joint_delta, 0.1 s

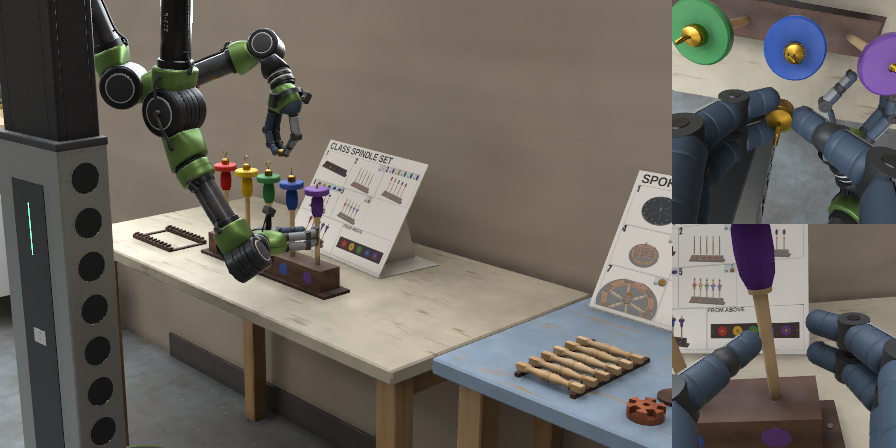R joints 78 -13 51 70 -105 -55, 335 -292 151, 100 -6 0, -6 -100 0, 28, tips 0 -23 145, 12 22 146, -12 22 147. L joints -51 14 98 23 -84 142, 366 -186 324, -1 8 -100, -4 -100 -8, 7, tips 0 13 144, 12 -11 146, -12 -12 146. Torso joints 837. Base. Camera -1141 -1767 740, 70 66 -26, 68 -73 0

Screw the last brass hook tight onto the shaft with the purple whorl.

R470476516524519498501t500500500i500500500m500500500 L452554397418596619493t500491497i500507497m500508496 B500500500
